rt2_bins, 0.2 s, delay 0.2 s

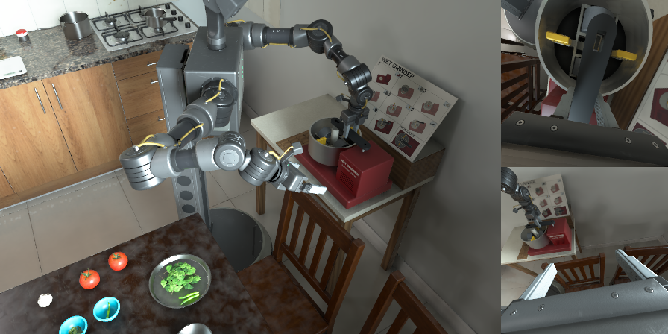R 355 -531 501, 68 44 -59, 58 -81 5, 110. L 585 17 245, -3 5 -100, 85 53 0, 37. Base. Camera 239 -1383 1314, -4 74 -67, 100 5 -1

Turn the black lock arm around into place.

0 128 128 128 128 128 128 0 128 128 124 128 128 128 255 128 128 128
